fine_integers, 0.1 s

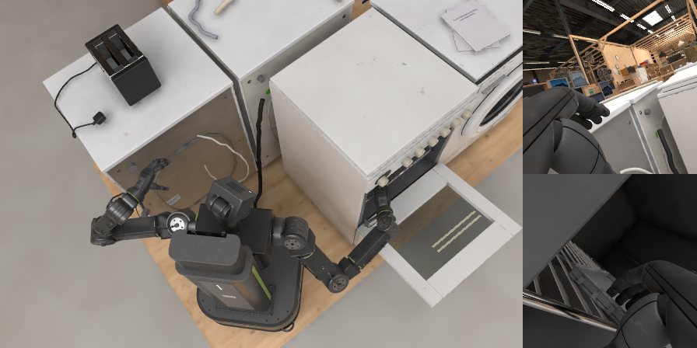R 369 -514 384, 60 10 -80, 78 14 60, 64, tips 13 1 105, 18 78 105, 3 78 105, -11 78 102, -23 80 90. L 179 237 835, 53 -51 -68, -76 6 -64, 81, tips 13 10 103, 18 -89 104, 3 -90 105, -11 -90 102, -24 -88 86. Camera -406 -348 2170, 41 17 -89, 14 -98 -12
36865,-51396,38444,16947,20256,6781,6438,1270,97,10488,1792,7806,10540,305,7783,10543,-1067,7834,10182,-2327,7958,9001,17874,23690,83511,-16907,21963,-11976,8060,1266,1036,10330,1774,-8907,10424,334,-8957,10524,-1053,-9010,10210,-2366,-8790,8573

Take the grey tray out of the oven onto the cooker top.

36472,-52032,37854,16959,20243,6779,6427,1275,103,10490,1789,7820,10538,308,7797,10544,-1064,7848,10182,-2320,7978,9009,17860,23686,83505,-16903,21970,-11974,8060,1266,1033,10331,1774,-8907,10424,334,-8957,10524,-1053,-9010,10210,-2366,-8790,8573
